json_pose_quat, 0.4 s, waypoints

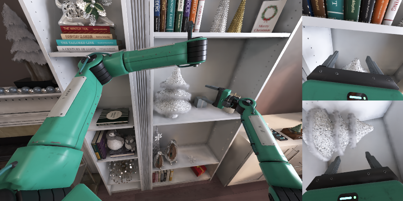R 842 32 1331, 38 93 1, 0 -1 100, 82. L 737 207 1564, 85 50 -12, 50 -86 -8, 90. Camera 138 45 1620, 76 42 -49, 48 -88 0
{"right": {"position": [0.842, 0.032, 1.331], "rotation": [0.135, 0.136, 0.691, 0.697], "gripper": 0.082}, "left": {"position": [0.737, 0.207, 1.564], "rotation": [0.199, -0.730, -0.168, -0.631], "gripper": 0.090}}

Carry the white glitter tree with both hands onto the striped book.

{"right": {"position": [0.842, 0.031, 1.331], "rotation": [0.137, 0.136, 0.692, 0.696]}, "left": {"position": [0.783, 0.190, 1.593], "rotation": [0.206, -0.691, -0.220, -0.657]}}
